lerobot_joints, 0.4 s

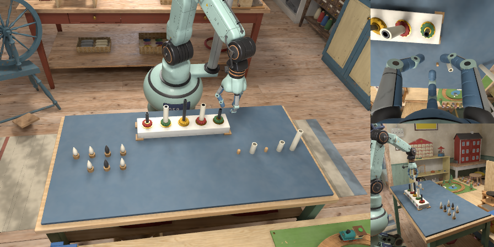R joints -25 -1 111 -5 59 -36, 351 159 178, 1 1 -100, 45 89 1, 38, tips 0 -27 147, 23 14 147, -23 14 146. Torso joints 162. Base. Camera 1190 -202 913, -71 16 -69, 16 99 6
{"j1.pos": -25.0, "j2.pos": -0.6, "j3.pos": 110.6, "j4.pos": -5.2, "j5.pos": 59.4, "j6.pos": -36.1, "grip.pos": 26, "thumb_x.pos": 0.0, "thumb_y.pos": -26.8, "thumb_z.pos": 146.9, "index_x.pos": 23.2, "index_y.pos": 13.8, "index_z.pos": 146.6, "middle_x.pos": -22.9, "middle_y.pos": 13.6, "middle_z.pos": 146.4, "t1.pos": 162.1, "forward.pos": 0.0, "left.pos": 0.0, "turn_left.pos": 0.0}

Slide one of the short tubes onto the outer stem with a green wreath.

{"j1.pos": -33.0, "j2.pos": 14.1, "j3.pos": 94.3, "j4.pos": -6.3, "j5.pos": 61.6, "j6.pos": -30.7, "grip.pos": 27, "thumb_x.pos": 0.0, "thumb_y.pos": -26.8, "thumb_z.pos": 147.0, "index_x.pos": 23.4, "index_y.pos": 14.1, "index_z.pos": 146.7, "middle_x.pos": -23.0, "middle_y.pos": 13.5, "middle_z.pos": 146.5, "t1.pos": 162.1, "forward.pos": 0.0, "left.pos": 0.0, "turn_left.pos": 0.0}
